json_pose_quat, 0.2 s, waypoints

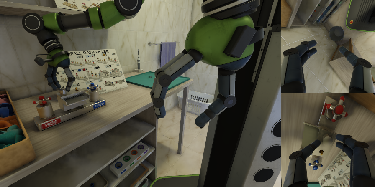R 595 -143 142, 12 -1 -99, 94 -32 12, 39, tips 0 -28 145, 12 28 146, -12 28 147. L 210 221 202, 37 0 -93, -93 0 -37, 60, tips 0 39 145, 12 -38 146, -12 -38 146. Base. Camera 286 413 314, -4 -93 -36, -100 5 -2
{"right": {"position": [0.595, -0.143, 0.142], "rotation": [0.042, 0.811, 0.581, 0.045], "gripper": 0.039, "thumb": [0.000, -0.028, 0.145], "index": [0.012, 0.028, 0.146], "middle": [-0.012, 0.028, 0.147]}, "left": {"position": [0.210, 0.221, 0.202], "rotation": [0.134, -0.693, 0.695, -0.136], "gripper": 0.060, "thumb": [0.000, 0.039, 0.145], "index": [0.012, -0.038, 0.146], "middle": [-0.012, -0.038, 0.146]}, "base": [0.000, 0.000, 0.000]}

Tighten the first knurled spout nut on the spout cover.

{"right": {"position": [0.592, -0.144, 0.143], "rotation": [0.061, 0.654, 0.751, 0.069]}, "left": {"position": [0.209, 0.221, 0.202], "index": [0.012, -0.039, 0.147], "middle": [-0.012, -0.039, 0.147]}}
